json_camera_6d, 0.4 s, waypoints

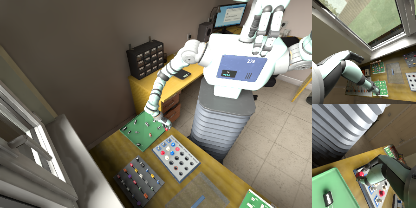R 72 166 972, 4 71 70, 90 28 -34, 5, tips 13 27 105, 13 53 105, 5 37 57. L 223 -142 321, 5 71 70, 30 -68 67, 81, tips 13 10 103, 18 -89 104, 3 -90 105. Base. Camera 875, -5 -71 -70
{"right": {"position": [0.072, 0.166, 0.972], "rotation": [0.442, -0.643, 0.625, 0.896, 0.284, -0.341], "gripper": 0.005, "thumb": [0.013, 0.027, 0.105], "index": [0.013, 0.053, 0.105], "middle": [0.005, 0.037, 0.057]}, "left": {"position": [0.223, -0.142, 0.321], "rotation": [-0.953, -0.176, 0.248, 0.299, -0.682, 0.667], "gripper": 0.081, "thumb": [0.013, 0.010, 0.103], "index": [0.018, -0.089, 0.104], "middle": [0.003, -0.090, 0.105]}, "base": [0.000, 0.000, 0.000]}

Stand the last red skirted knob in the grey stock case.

{"right": {"position": [0.114, 0.221, 0.905], "rotation": [0.156, -0.696, 0.701, 0.987, 0.076, -0.145], "gripper": 0.000, "thumb": [0.014, 0.034, 0.103], "index": [0.014, 0.046, 0.104], "middle": [0.005, 0.037, 0.057]}, "left": {"position": [0.223, -0.141, 0.321], "rotation": [-0.953, -0.177, 0.247, 0.300, -0.682, 0.667], "gripper": 0.081, "thumb": [0.013, 0.010, 0.103], "index": [0.018, -0.089, 0.104], "middle": [0.003, -0.090, 0.105]}, "base": [0.000, 0.000, 0.000]}
